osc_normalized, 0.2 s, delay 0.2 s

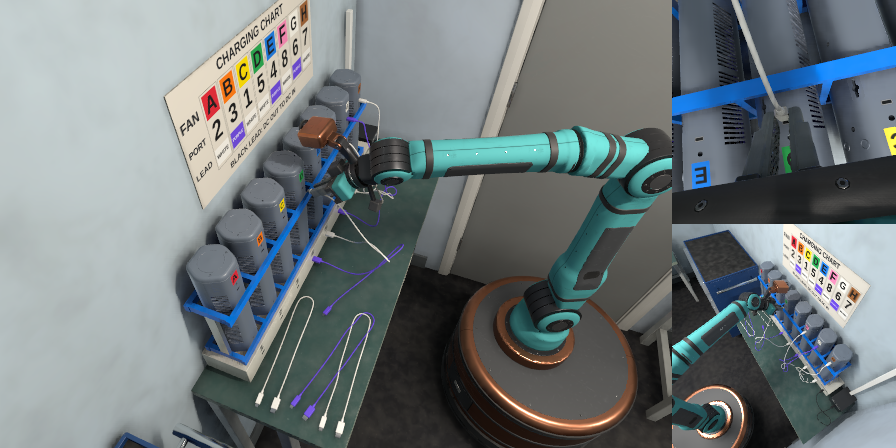R 721 323 1105, 76 11 -64, -15 99 0, 11. Camera 308 947 1833, 33 -57 -75, -87 -50 0

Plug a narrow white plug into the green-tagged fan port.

[0.000, 0.000, 0.000, 0.000, 0.000, 0.000, 0.99]
